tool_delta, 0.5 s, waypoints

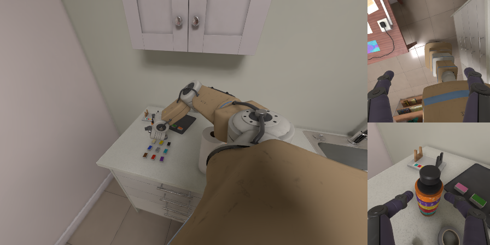R -185 543 648, -26 50 82, 95 1 30, 57, tips 0 -37 146, 0 36 146. L -334 155 -91, 0 100 0, 49 0 87, 126, tips 0 75 146, 0 -74 147. Base. Head -61 38. Camera 611, 0 62 78, 100 0 0

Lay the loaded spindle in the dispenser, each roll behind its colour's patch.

R496499505500500500489t500505500i500495500 L501501501500500500500 B500500501 E501500
